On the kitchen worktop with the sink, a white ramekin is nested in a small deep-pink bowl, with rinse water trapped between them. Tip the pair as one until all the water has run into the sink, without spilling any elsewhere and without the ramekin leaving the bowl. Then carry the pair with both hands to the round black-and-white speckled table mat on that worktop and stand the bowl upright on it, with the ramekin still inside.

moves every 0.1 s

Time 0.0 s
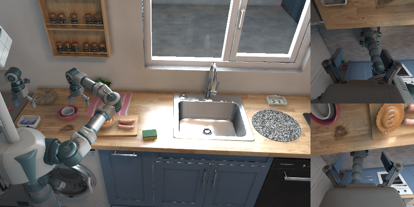C539 R382764580500600499599500485096e443722532 L311747554500600499599500486096e234707537

R501499499500500500460 L501499499500500500460
R500500501500501501460 L501502504500499500460
R498502505500502502460 L501506513499498499460
R496506511499503503460 L502512526498497498460
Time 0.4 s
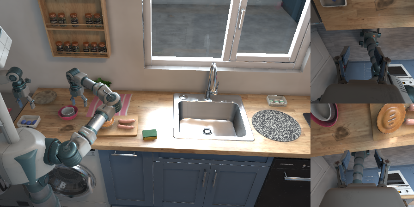C539 R381765582498600499599501483056e443722532 L311750558501600498599498488056e235708538

R494509516498504503460 L503517537498496497460
R493511518498505504469 L503521542497495496469
R493512518498506505500 L504523543497494496500
R493512517498507505500 L504523542497494496500e511514514
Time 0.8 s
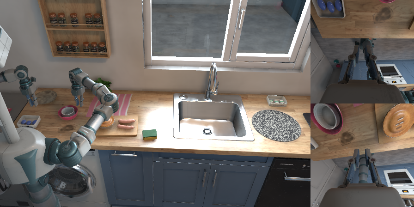C539 R378770591492600495597507475016e438726536 L312759576507599492600493496016e237715544

R492513517499507506500 L505524541498493495500e513513514
R492514517499507506500 L506524540498493495500e514514514
R492515517498507506500 L506526540497493495500
R491517516498508507500 L507527539496492495500
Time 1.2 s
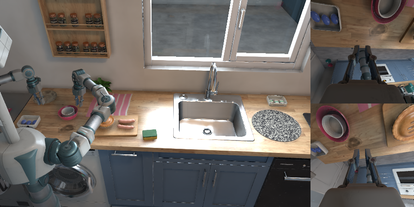C539 R374777599483598493592514464016e433731539 L314771594515598487599486507016e243721550

R489519515498508507500 L508529538496491494500
R488521514497509508500 L510531535496490493500
R487523514497511509500 L511534532496489493500
R486527511496512509500 L513536526495489492500e521525513
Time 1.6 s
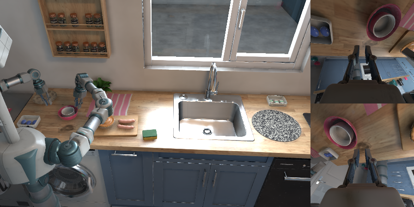C539 R368788606470595492584522450016e428739542 L318786609526595483595478523016e251731556

R485529507496512510500 L515536519494488492500e520525511
R486526504497511510500 L514531511495488493500e514523507
R490520500498509508500 L512524502496491494500e507518503
R494510499499506505500 L508512498498494496500e503510501
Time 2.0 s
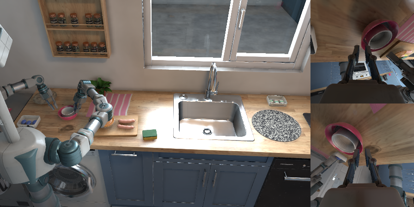C539 R363799608457590492572529437016e427748542 L323799614538590479588472538016e256740559

R498503497 Le503505501
hold
hold
R501499499
hold
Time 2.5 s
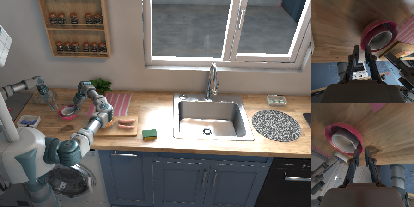C539 R362799607457590493571529436016e427749542 L323799613539590480587471539016e256740559

hold
L502496497
hold
hold
hold
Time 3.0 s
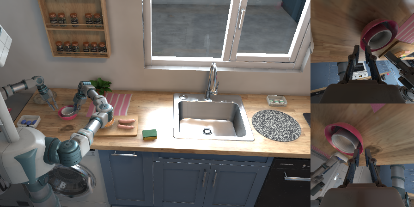C539 R362799607457590493571529436016e427749542 L324799613539590480587471539016e256740559

R498505498 L503507496500500499500
R494512497 L506516494
R493515497 L507518495
R494513497 L507514495
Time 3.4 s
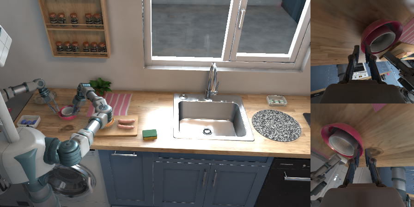C539 R360804607457590493571529436016e426751542 L325804612540590480587470539016e256743559

R495513496 L506512495
R495512495 L505512494
R496510496 L505511495
R497508497 L504508496
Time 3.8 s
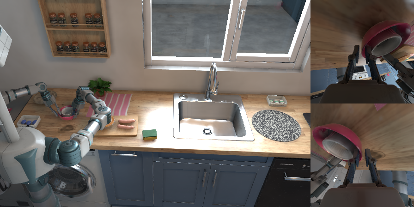C539 R358810606457590493571529436016e425754542 L327810610540590480587470540016e256746559

R499505498 L503504497
R500502498500500500484 L502501498500500500484
R500499499 L502499499
L503498499
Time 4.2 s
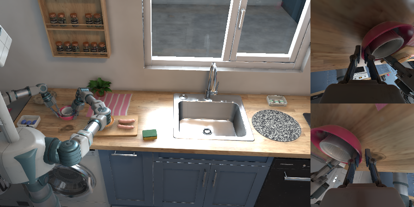C539 R357812606457590493571529436016e424755542 L328812610540590480587470540006e257747559

R500498499
hold
hold
hold
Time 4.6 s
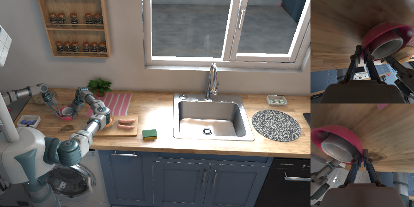C539 R356812606457590492572529436004e423755543 L329812610539590480587471539006e258747559

hold
hold
R502492499 L501493499
R502486498 L501486499
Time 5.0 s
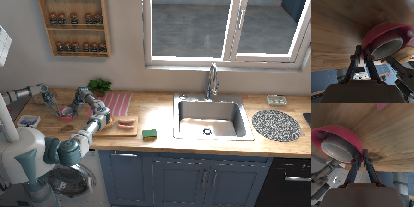C539 R357811606457590492572528436004e423755543 L329811610539590480587471539006e258747559

R503477498 L502477498
R505471496 L504471497e502487501
R510464496 L508464496e505482502
R516461495 L514460496
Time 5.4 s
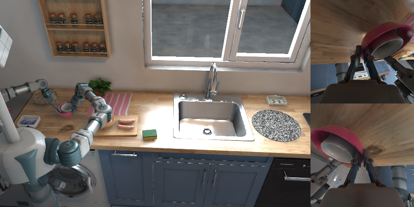C539 R358801606457590492572528436004e426750543 L330801609539590480587471539006e257741559

R525462495 L523461495
R531470493 L529469494
R535479494 L532478494
R534486494 L531485494
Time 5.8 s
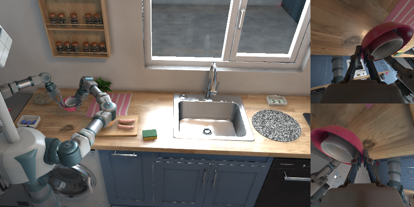C539 R370788604457590492572529436004e435744539 L342788608539590480587471539006e264735561

R528492495 L525492495
R520495496 L518495496
R511497497e505499497 L508497497
R504498498501500500500e501499499
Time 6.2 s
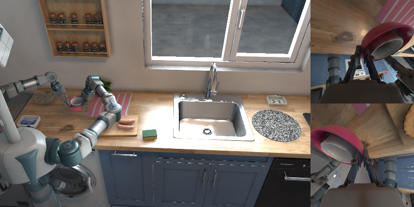C539 R378786603457590492572529436004e440743537 L350787607539590480587471539006e270735562

Re499499500
hold
L498497499
hold
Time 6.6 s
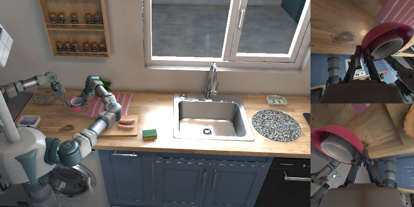C539 R378786603457590492572529436004e440743537 L350787607539590480587471539006e270735562

B500497500
B500492501
B500487501
B500481501
